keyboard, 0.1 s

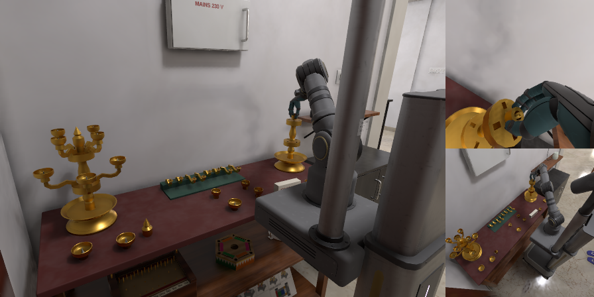R 355 248 1259, -1 100 0, -30 0 95, 20, tips 14 23 104, 20 55 105, 5 56 105. Base. Camera 523, 0 32 95, 100 -1 0

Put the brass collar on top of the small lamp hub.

> f1 x15
